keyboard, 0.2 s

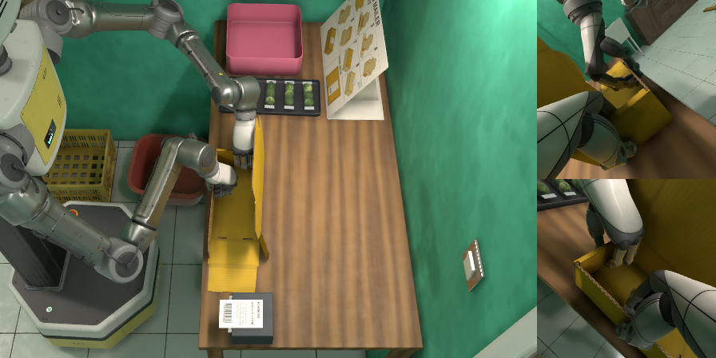R -101 1575 920, -30 95 0, 94 29 16, 2, tips 17 39 134, 23 58 134, 7 56 134, -11 51 130. L -22 1591 1029, 9 99 -5, 4 5 100, 3, tips 17 -42 133, 24 -61 134, 6 -62 134, -11 -62 131. Base. Camera 2418, 3 85 52, 100 -4 0

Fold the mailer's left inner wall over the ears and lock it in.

R> r30 w3 l1 z4 thumb -1 -4 0 index 0 5 0 middle 0 4 1 ring 0 5 0 L> x3 thumb -1 0 0
